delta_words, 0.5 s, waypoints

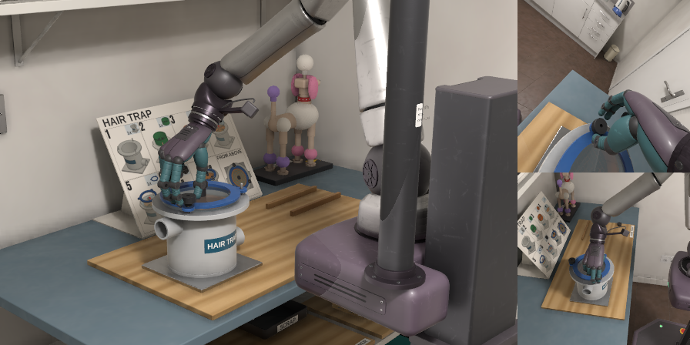R -138 485 1430, -1 100 0, -69 0 -72, 35, tips 15 22 125, 23 72 125, 6 72 125, -10 40 66, -21 39 59. Base. Camera 685, 0 29 96, 100 0 0

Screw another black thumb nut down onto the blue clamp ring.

R right 2 down 1 away 1 ccw 72 tipright 1t500500500i500500500m500500500l500500500 B500499500
